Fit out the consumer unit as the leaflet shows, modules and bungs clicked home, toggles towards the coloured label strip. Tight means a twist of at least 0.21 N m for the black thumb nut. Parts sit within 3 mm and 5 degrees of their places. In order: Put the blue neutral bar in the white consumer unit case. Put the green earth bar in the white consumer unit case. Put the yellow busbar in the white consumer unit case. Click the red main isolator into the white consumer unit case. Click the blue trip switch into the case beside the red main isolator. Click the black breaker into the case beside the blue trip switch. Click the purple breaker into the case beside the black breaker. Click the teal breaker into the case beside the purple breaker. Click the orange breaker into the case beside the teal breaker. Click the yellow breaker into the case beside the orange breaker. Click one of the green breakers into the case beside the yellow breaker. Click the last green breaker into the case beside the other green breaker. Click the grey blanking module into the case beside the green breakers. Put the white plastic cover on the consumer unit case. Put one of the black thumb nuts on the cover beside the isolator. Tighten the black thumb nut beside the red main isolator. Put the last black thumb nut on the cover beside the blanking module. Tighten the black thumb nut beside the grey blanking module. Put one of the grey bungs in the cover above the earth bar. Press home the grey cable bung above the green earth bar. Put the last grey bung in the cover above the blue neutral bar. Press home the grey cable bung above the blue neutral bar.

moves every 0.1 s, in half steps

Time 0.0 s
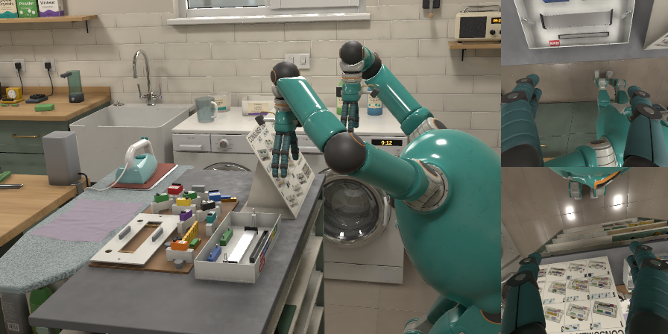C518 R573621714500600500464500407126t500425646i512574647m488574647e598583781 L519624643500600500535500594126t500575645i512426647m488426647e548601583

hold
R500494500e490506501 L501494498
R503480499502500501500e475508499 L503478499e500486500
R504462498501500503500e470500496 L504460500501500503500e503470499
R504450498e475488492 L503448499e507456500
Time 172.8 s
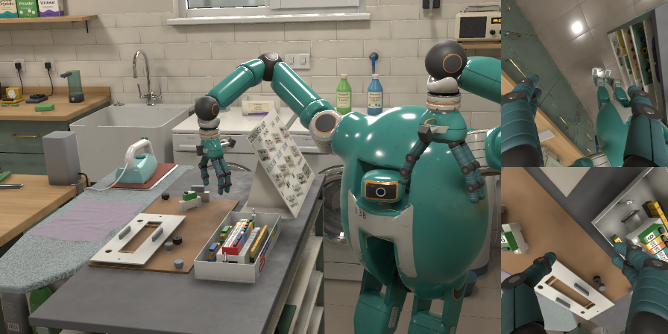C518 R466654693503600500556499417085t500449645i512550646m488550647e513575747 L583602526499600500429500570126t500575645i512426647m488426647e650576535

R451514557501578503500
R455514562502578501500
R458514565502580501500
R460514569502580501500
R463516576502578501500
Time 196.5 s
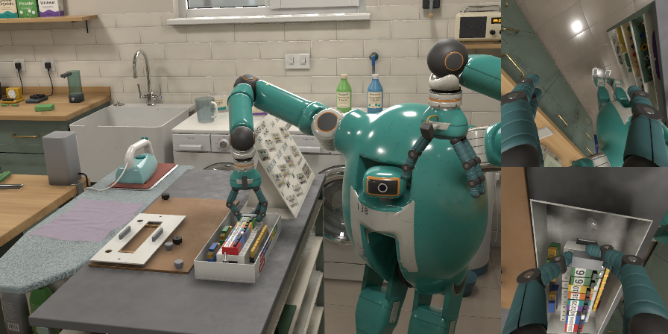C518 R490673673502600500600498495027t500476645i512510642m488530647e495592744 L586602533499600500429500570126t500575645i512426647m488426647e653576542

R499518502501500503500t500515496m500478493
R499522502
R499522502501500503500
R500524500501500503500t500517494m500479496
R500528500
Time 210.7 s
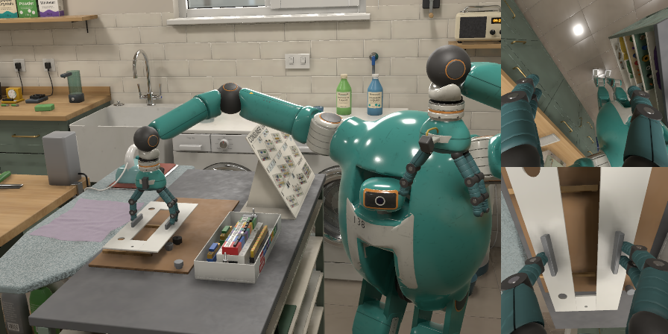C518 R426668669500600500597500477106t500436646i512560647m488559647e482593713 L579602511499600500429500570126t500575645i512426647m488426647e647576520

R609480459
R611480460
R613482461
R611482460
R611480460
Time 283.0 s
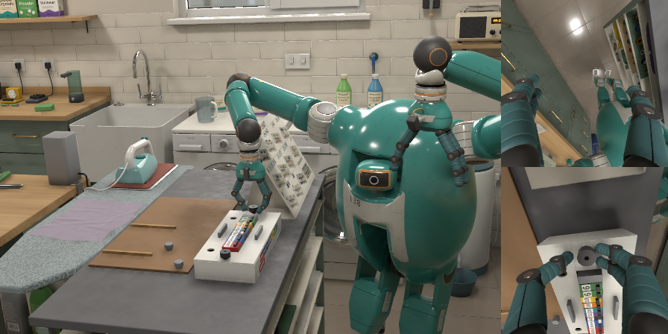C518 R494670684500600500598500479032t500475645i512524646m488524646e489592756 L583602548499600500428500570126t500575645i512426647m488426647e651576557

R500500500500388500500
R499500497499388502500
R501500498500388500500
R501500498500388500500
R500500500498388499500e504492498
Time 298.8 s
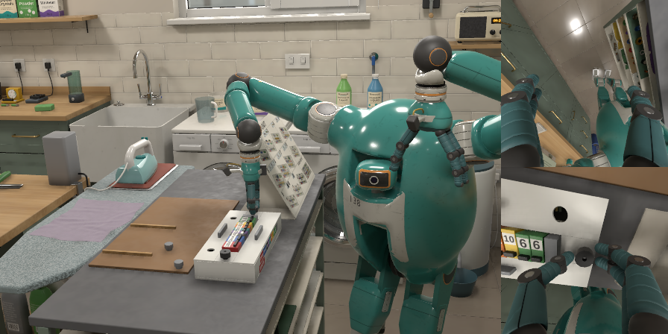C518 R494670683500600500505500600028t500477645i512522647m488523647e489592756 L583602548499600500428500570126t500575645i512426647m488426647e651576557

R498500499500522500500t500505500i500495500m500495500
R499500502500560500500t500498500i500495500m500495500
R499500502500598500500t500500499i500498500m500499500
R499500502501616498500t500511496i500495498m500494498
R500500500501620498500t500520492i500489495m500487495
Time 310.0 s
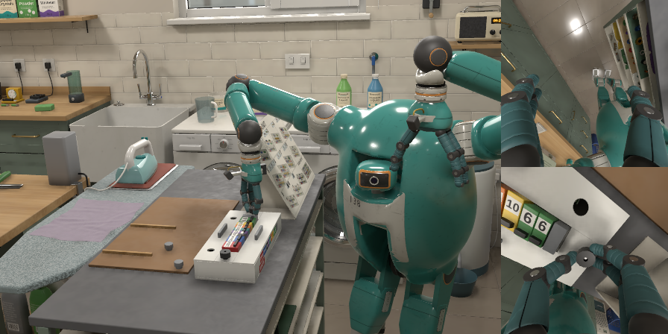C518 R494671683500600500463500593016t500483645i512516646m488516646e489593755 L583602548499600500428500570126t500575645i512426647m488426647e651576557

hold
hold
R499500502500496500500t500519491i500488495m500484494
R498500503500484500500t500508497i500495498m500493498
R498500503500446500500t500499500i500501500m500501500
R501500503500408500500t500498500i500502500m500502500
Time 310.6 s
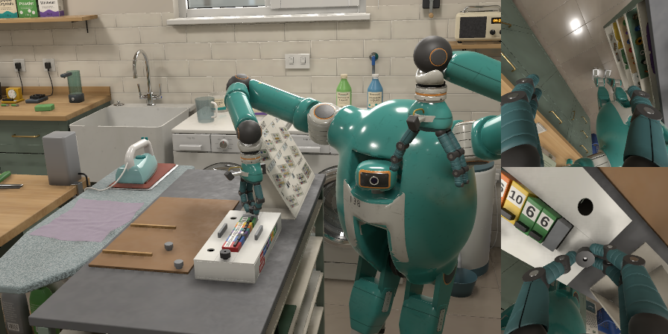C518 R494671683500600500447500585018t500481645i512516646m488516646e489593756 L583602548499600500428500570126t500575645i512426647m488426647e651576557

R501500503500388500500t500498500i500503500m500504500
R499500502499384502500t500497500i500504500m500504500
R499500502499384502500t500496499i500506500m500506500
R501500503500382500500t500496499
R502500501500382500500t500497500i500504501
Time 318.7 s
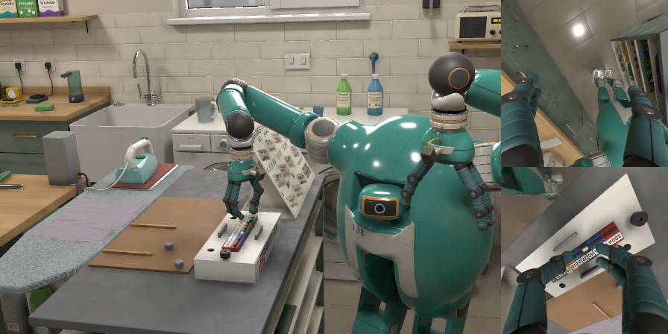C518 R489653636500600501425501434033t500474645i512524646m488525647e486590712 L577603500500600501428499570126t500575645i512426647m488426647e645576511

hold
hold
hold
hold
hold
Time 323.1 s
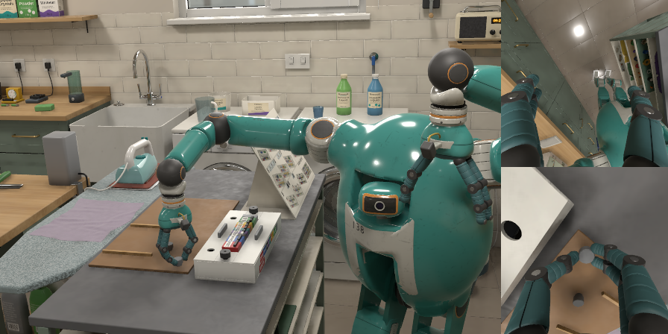C518 R444680625500600500413500451016t500484645i512517647m488517647e472610694 L578602503499600500428500570126t500575645i512426647m488426647e645576512

R525438539500492500500
R542448566500488500500
R554470587500486500500t500512495i500491497
R560484598500484500500t500514494i500490496m500486495
R562488599500484500500t500516493i500488495m500485494
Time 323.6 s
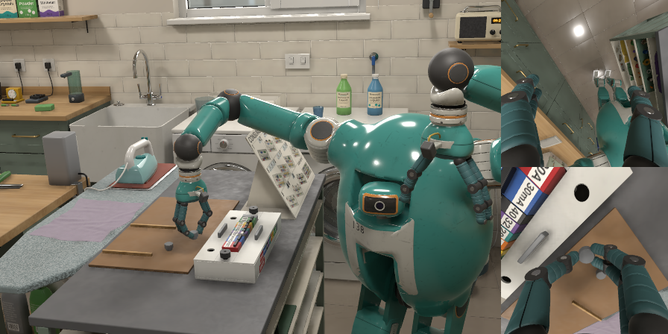C518 R455668644499600500419499442015t500484645i512517646m488517647e484595712 L578602503499600500428500570126t500575645i512426647m488426647e645576512

R562488599501484498500
R563488597501484498500m500485494e600420552
R562490594501486498500e604430545
R558490589498488499500e604440533
R546492578500490500500t500511495i500493497m500489496e590454525
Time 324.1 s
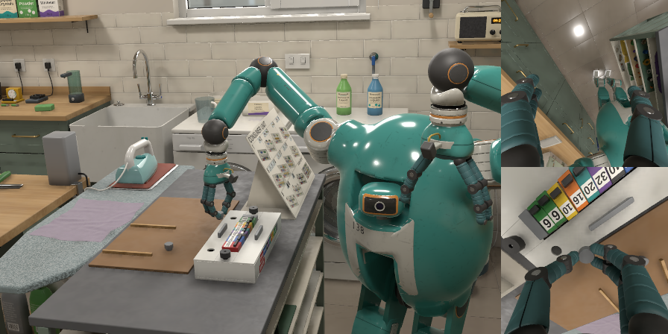C518 R472665669499600500428499431015t500484645i512516646m488516647e511574725 L578602503499600500428500570126t500575645i512426647m488426647e645576512

R536500560501492498500
R521510534
R509516515t500512496
R501512505
hold
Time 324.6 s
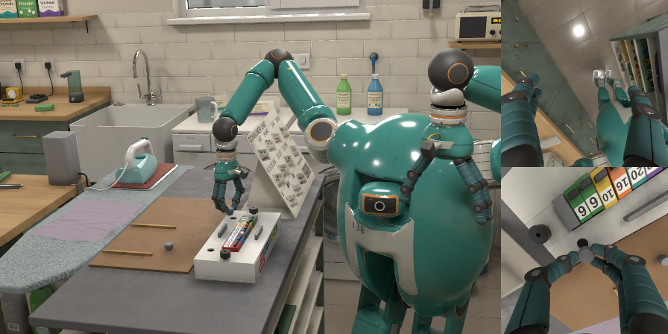C518 R478667678500600500430500428016t500484645i512517646m488516647e520570727 L577602503499600500428500570126t500575645i512426647m488426647e645576512

hold
hold
hold
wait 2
R503500499
R507502500501500503500
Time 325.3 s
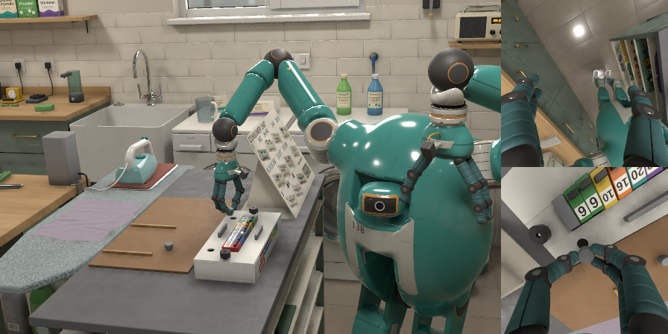C518 R478667678500600500430500428016t500484646i512517646m488516647e519570727 L578602503499600500428500570126t500575645i512426647m488426647e645576512

R511504497
R512504496501500503500
R509504496501500503500
R508506498
R504508500
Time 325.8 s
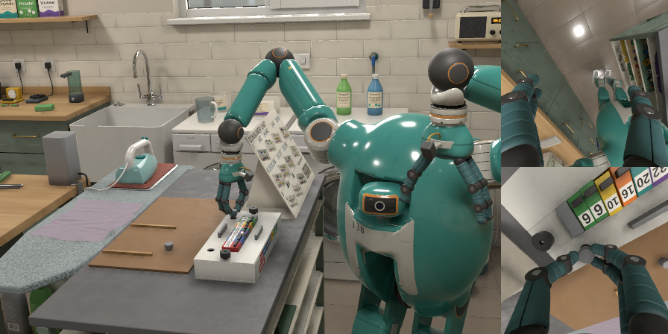C518 R480668678498600501430499428016t500484646i512517646m488516647e520569727 L578602503499600500428500570126t500575645i512426647m488426647e645576512

R502510501
R500510500
R500510500
R500508500
hold
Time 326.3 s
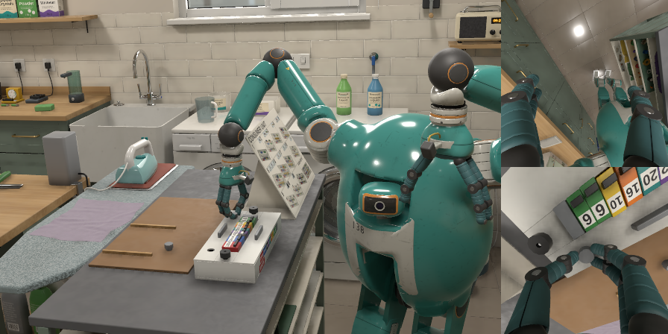C518 R480671678498600501430499428016t500484646i512517646m488516647e519570726 L578602503499600500428500570126t500575645i512426647m488426647e645576512

hold
Rt500511496i500493498
Rt500505498i500497499m500495498
Rt500499500i500501500m500501500
Rt500498500i500502500m500502500
R500496500t500497500i500503500m500503500
R500484500t500496500i500504500m500503500
R499472497t500495500i500505500m500504500
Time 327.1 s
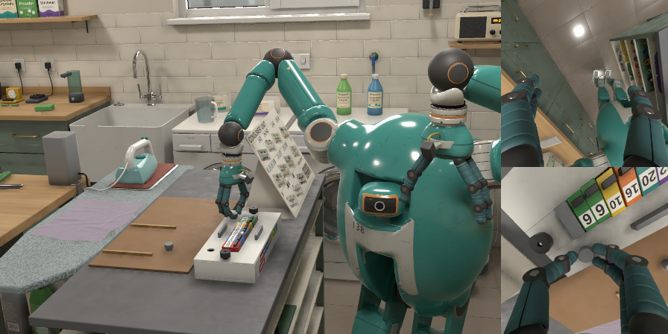C518 R480669678498600501430499428022t500480646i512520646m488520647e520569727 L578602503499600500428500570126t500575645i512426647m488426647e645576512

R494476491i500503500
R486486484i500501501
R479496478
R479502478
R487506487
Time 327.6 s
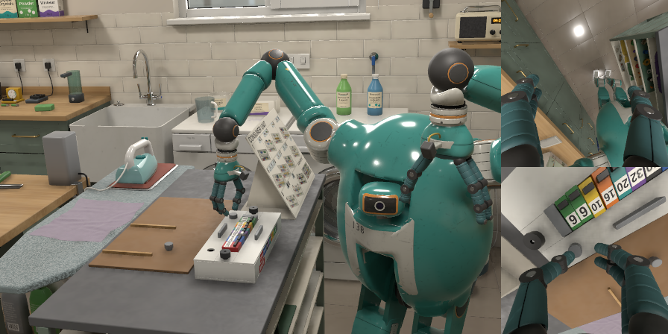C518 R477666673498600501430499428029t500477646i512523647m488523647e516571726 L578602503499600500428500570126t500575645i512426647m488426647e645576512

R495510497
R500512500
R502514501
R500512500
R500512500
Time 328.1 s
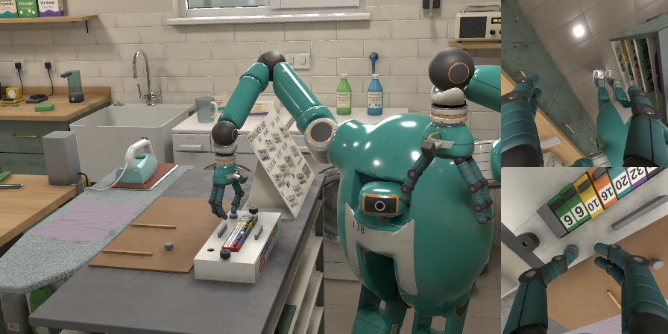C518 R476668673498600501430499428029t500477645i512522647m488523647e514572725 L578602503499600500428500570126t500575645i512426647m488426647e645576512

R498512499
R498510499499500502500
R498500499
R501492498t500499501
R501492498
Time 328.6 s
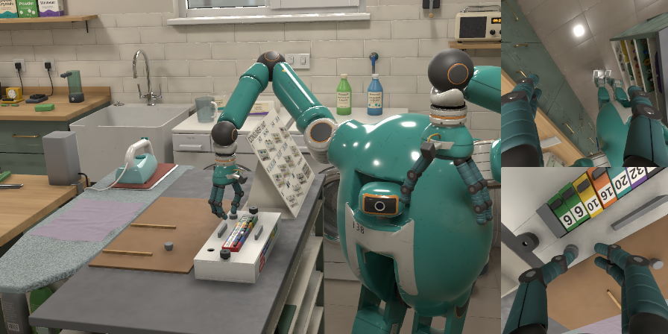C518 R476668673498600501430499428029t500477646i512522647m488523647e514571725 L577603503500600500428500570126t500575645i512426647m488426647e645576512

R500494500
hold
hold
R492492498500498500500t500497500i500504500m500503500
R480486490500494500500t500493500i500507500m500507500
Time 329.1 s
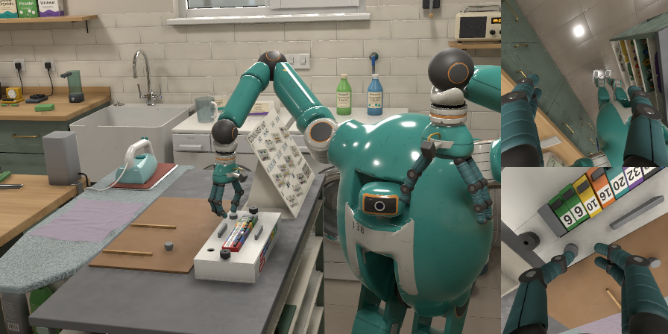C518 R475666673497600501431499428030t500476646i512523647m488523647e515571726 L578602503499600500428500570126t500575645i512426647m488426647e645576512

R453492478500482500500
R423504465501466498500
R402512457501448498500
R394514451501436498500
R394514451498434499500
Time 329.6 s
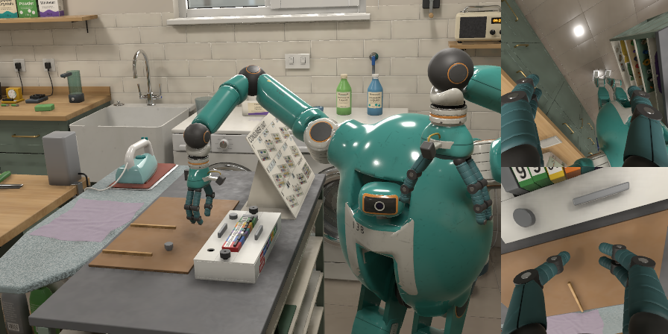C518 R455667663499600501461500408043t500469646i512529647m488529647e496583720 L577602503499600500428500570126t500575645i512426647m488426647e645576512

R400514453498438499500
R414514461500452500500
R434514469501468503500
R461516483501484503500
R483518494
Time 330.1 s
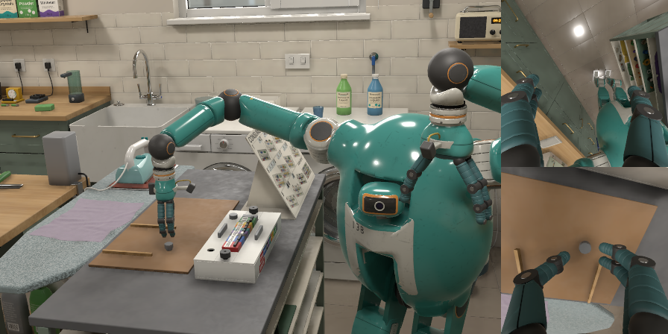C518 R435671654500600500498500400043t500469646i512529647m488530647e482598710 L577602503499600500428500570126t500575645i512426647m488426647e645576512

R496514500
hold
hold
hold
hold
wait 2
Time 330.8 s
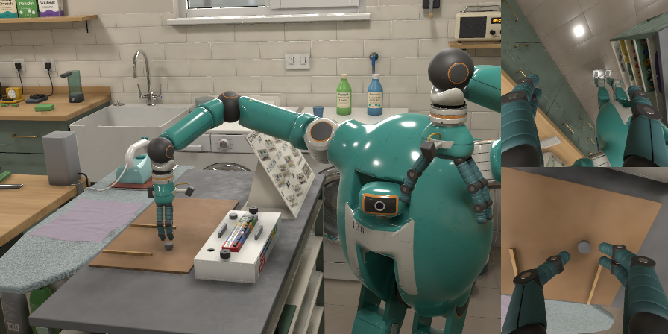C518 R434673654500600500498500400043t500469646i512529647m488530647e481598710 L578602503499600500428500570126t500575645i512426647m488426647e645576512

R500514500t500506500i500494500m500494500
R499526502498500499500
R497532501t500506500i500494500
R499532502t500506500i500494500m500494500
R500526500t500506500i500494500m500494500
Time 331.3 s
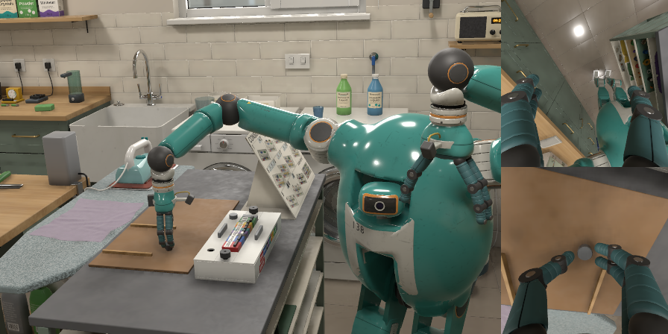C518 R434680654500600500498500400028t500477646i512522647m488523647e480600709 L578602503499600500428500570126t500575645i512426647m488426647e645576512

R500518500t500506500i500494500m500494500
R500510500t500506500i500494500m500494500
Rt500506500i500494500m500494500
Rt500501500i500494500m500499500
Rt500504498i500496498m500496498
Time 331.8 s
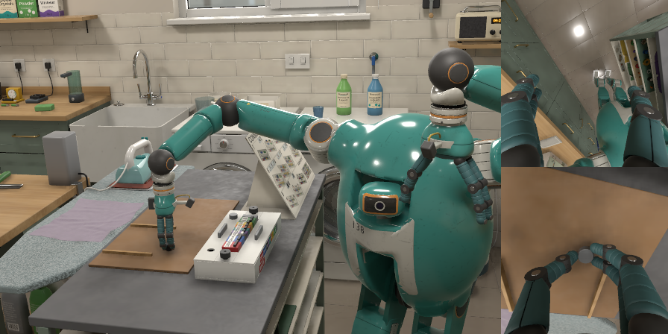C518 R434681654500600500498500400018t500482646i512516648m488518647e480601709 L578602503499600500428500570126t500575645i512426647m488426647e645576512

R500502500t500511495i500492496m500492496
Rt500517493i500489495m500488496
Rt500514495i500491497m500491497
R500498500t500513495
R502488497m500490497
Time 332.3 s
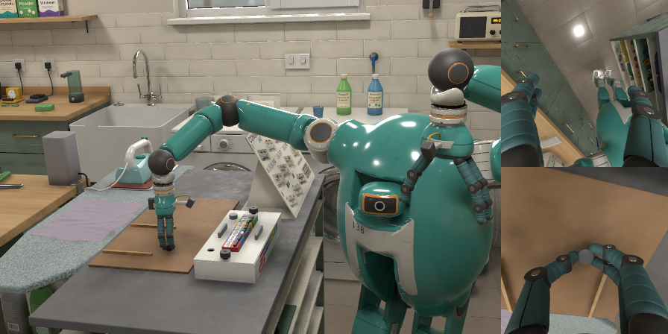C518 R434681654500600500498500400016t500484645i512515647m488517647e480601709 L578602503499600500428500570126t500575645i512426647m488426647e645576512

R510476487
R531468468
R554464446500502500500
R570462432500504500500
R576462425501504498500e487496478
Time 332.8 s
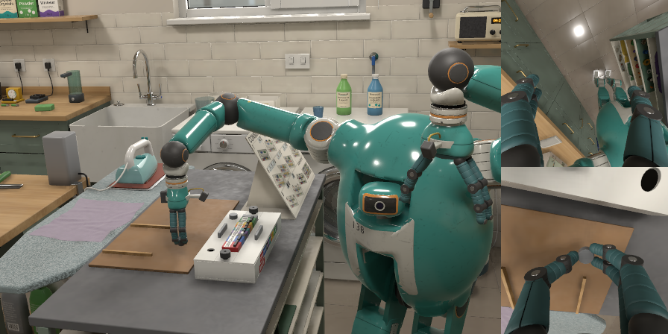C518 R447672642500600500496500400016t500484645i512515647m488517647e480600708 L578602503499600500428500570126t500575645i512426647m488426647e645576512

R578462423501504498500
R574464426501504498500i500490496m500489496
R562472437501504498500
R549480450t500514495i500489496
R530496469t500512496i500491497m500490497
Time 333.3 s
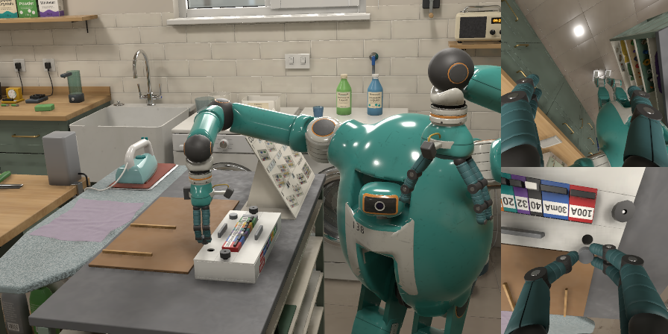C518 R463665625500600500494500400015t500484645i512515647m488517647e475602699 L578602503499600500428500570126t500575645i512426647m488426647e645576512

R514512485
hold
hold
R500500500
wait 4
R502502501499500502500
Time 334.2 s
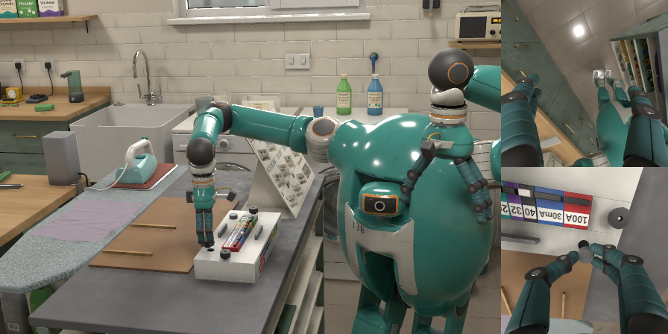C518 R464666623500600500494500400016t500483646i512515647m488517647e474603697 L578602503499600500428500570126t500575645i512426647m488426647e645576512

R505506503
R507508504501500503500
R507508504
R505508503
R503508502
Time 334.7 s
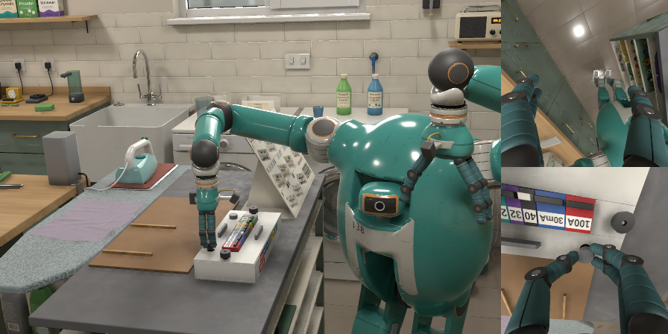C518 R465668624499600500494500400016t500483646i512515647m488517647e474603698 L578602503499600500428500570126t500575645i512426647m488426647e645576512

R502510501
R500510500
R500510500
R500510500
hold
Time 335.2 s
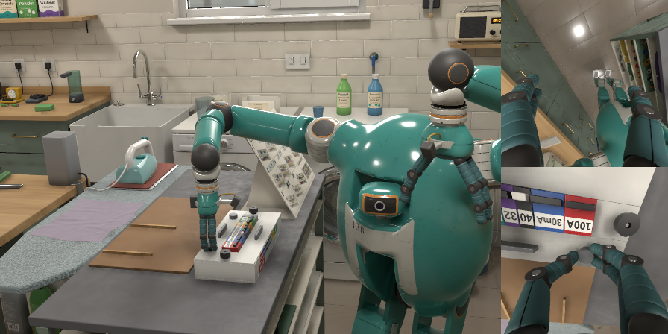C518 R466671624499600500494500400016t500484646i512515647m488517647e474604698 L578602503499600500428500570126t500575645i512426647m488426647e645576512

R500502500
Rt500514494i500490496m500488496
Rt500513494m500489496
Rt500508497i500494498m500493498
R500502500502502501500t500501500i500499500m500499500
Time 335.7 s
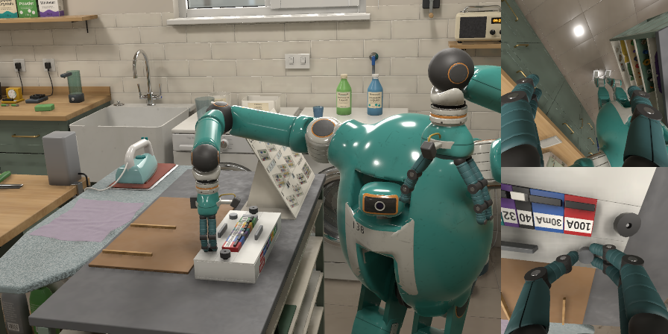C518 R466671624499600500493500400016t500483645i512515647m488517647e474604698 L578602503499600500428500570126t500575645i512426647m488426647e645576512

Rt500499500i500501500m500501500
R500500500500500500500t500498500i500503500m500503500
R500494500t500497500i500504500m500504500
R500482500t500494500i500506500m500505500
R499474495
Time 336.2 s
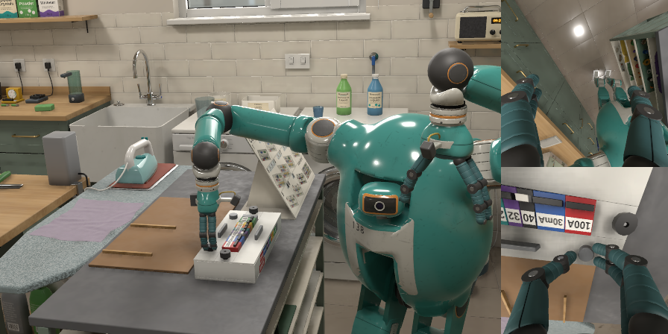C518 R466669624498600500493500400024t500479646i512520647m488521647e474603698 L577602503499600500428500570126t500575645i512426647m488426647e645576512

R499478486t500497500i500503500m500501500
R498488476
R497496470
R497502475
R499508486
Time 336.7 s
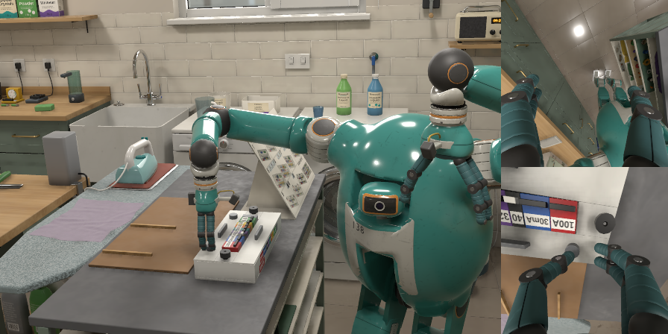C518 R465667618499600500493500400029t500476646i512522647m488522647e472605693 L578602503499600500428500570126t500575645i512426647m488426647e645576512

R500512496
R500514500
R499514502
R500516500
R500516500
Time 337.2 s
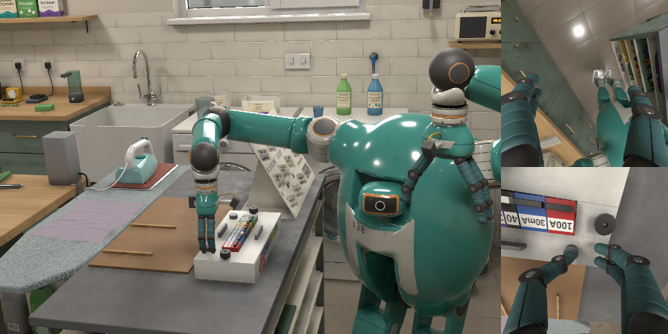C518 R465668618498600501493501400028t500477645i512522647m488522647e471606692 L578602503499600500428500570126t500575645i512426647m488426647e645576512

R500516500
R500512500
R500502500
R500496500
R500496500t500499501
